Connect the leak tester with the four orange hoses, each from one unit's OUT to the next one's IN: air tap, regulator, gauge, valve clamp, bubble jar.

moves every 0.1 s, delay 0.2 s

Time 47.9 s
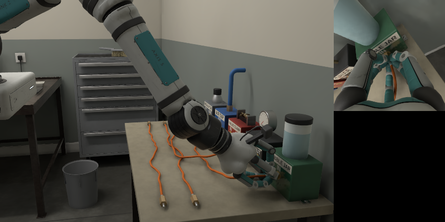C514 R562581421579559518442581489006t500490640i511496644m507509644r493509644l489497644e449467430

R497497500t500482507i516496503m510514504r490514503l484495503
R494495500t500490503r492512503
R489490498t500496501i505498501m503504501r497504501l495498501
R483483497500501500500i501500500
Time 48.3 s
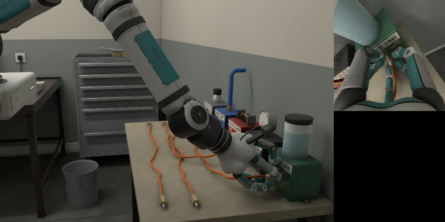C514 R562581421578560517442580489035t500474646i524492646m515520646r485520646l476492646e449467430

R477476497501507503500t500501500i499500500m499499500r501499500l501500500
R474472497503514507500
R474475498505521510500
R475480499506526513500
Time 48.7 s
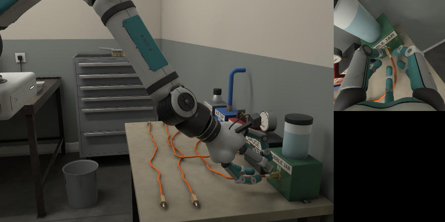C514 R554573420578562512439579494040t500472646i526492647m516522647r483523647l473491646e444458431

R476487500508528514500
R476493500508528514500
R477498499509528513500
R477500499509528513500
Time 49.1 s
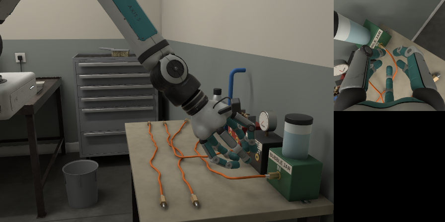C514 R543566418566575492429565526039t500473646i526492647m516522647r484522647l474491646e436445438

R478500499510528513500
R478500500511528513500
R479499499512528512500
R479499498512527512500
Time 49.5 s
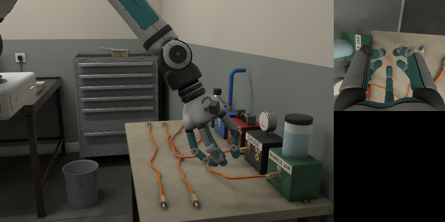C514 R533567417544588480437546563039t500473646i526492647m516522647r484522647l474491646e433442442

R478499498512527512500
R477501498512526512500
R479505497512523512500
R483509497511519511500
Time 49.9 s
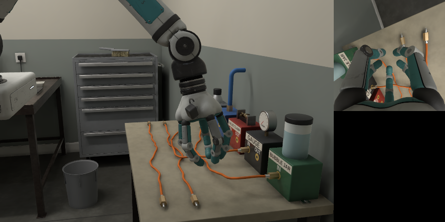C514 R523567416519597484463523590039t500473646i526492647m516522647r484522647l474491646e434442442

R489511498508514508500
R493511499505509506500
R497508500503504503500
R499504500
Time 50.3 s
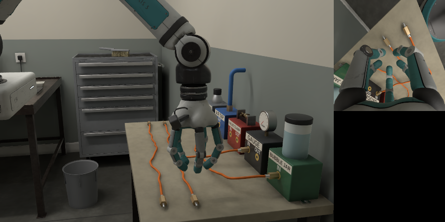C514 R517572415502600495485506599039t500473646i526491647m516522647r484522647l474491646e437446438

R499500499500500500500
hold
R499499500
hold
hold
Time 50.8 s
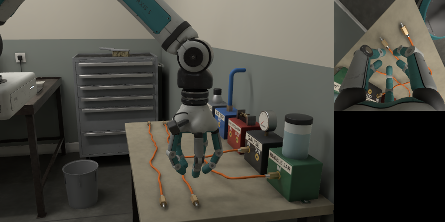C514 R516573415500600496488504599039t500473646i526491647m516522647r484522647l474491646e438448437

R499501498
R499503497
R500504495
R500505494
R500512492500500499500
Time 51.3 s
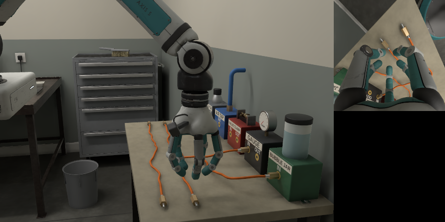C514 R516574415500600496487504599039t500473646i526491647m516522647r484522647l474491646e439449437

R500519491
R500522492
R500521495
R499516498
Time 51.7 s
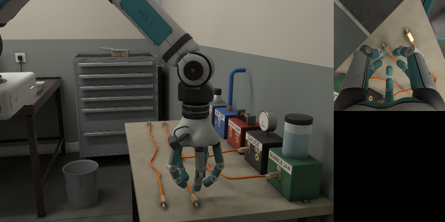C514 R517581411500600496488504599039t500473646i526491647m516522647r484522647l474491646e441452435

R499510500
R499506500
R499504500
R499504500
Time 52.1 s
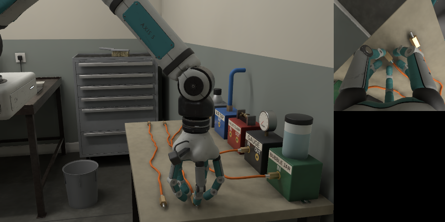C514 R517587410501600496487504599039t500473646i526491647m516522647r484522647l474491646e444457433

hold
R499502501t500501500
hold
hold
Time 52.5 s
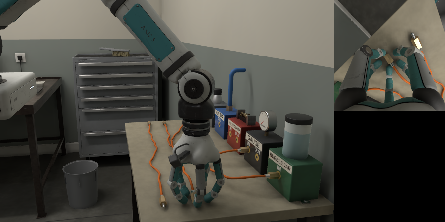C514 R517589410501600496487504599039t500473646i526491647m516522647r484522647l474491646e444458433

Rt500499501
R498500500i496501500m497497500r502497500l503501500
Rt500499500i495502500m497496500r503496500l504501500
Rt500499500i495502500m497496500r503496500l504501500
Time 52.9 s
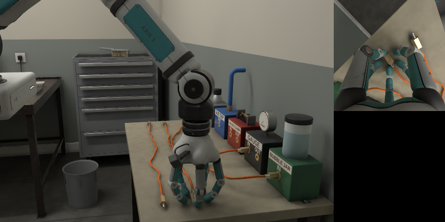C514 R517589410501600496487504599038t500473646i526492647m516522647r484522647l474491646e444458433

Ri495502500m497495500r503496500l505502500
Ri495502500m497496500r503496500l504502500
Ri496501500l505502500
Rt500503499i496501498m497496498r503497498l504501498
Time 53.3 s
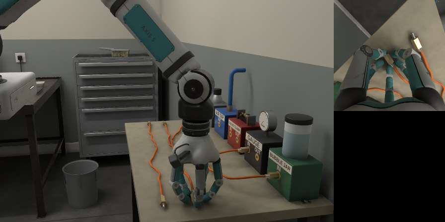C514 R517589410501600496487504599030t500473646i520494647m512517647r487518647l479493647e444458433

Rt500504499i496501497m497496497r503497497l504501497
Rr502497498l502501498
R499500500
Ri499500500m499498499
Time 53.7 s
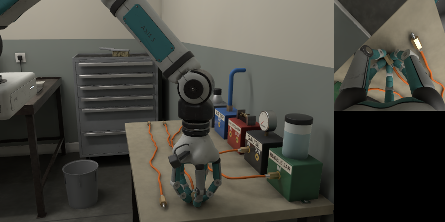C514 R517589410501600496487504599024t500474646i515495645m510514646r490514645l484495644e444458433

hold
hold
hold
R499500499
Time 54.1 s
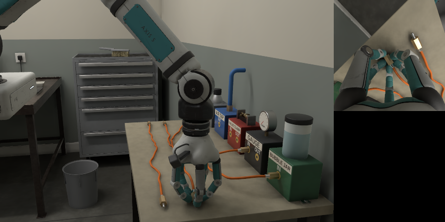C514 R517589410501600496487504599024t500475646i515495645m510514646r490514645l484495644e444458433

hold
R499499500496500500500
R498498502489500499500
R498497503484500498500
R499496503482500498500
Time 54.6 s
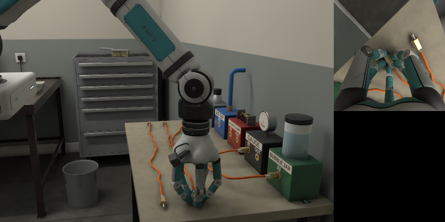C514 R517589409501600491487509599024t500475646i515495645m510514646r490514645l484495644e444457434

R500497503482500498500i499501499r502499499
R499498504483500498500
R499498504483500498500
R499498503482500498500
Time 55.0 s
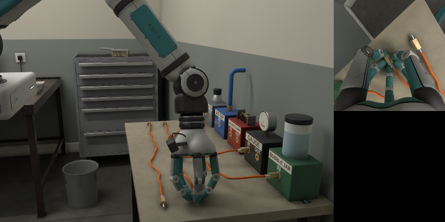C514 R517588410504594466488534593023t500475646i515495645m510514646r490514645l484495644e445455441

R499499503482500499500
R499499503482500499500
R499498503482500498500
R498499503483500498500
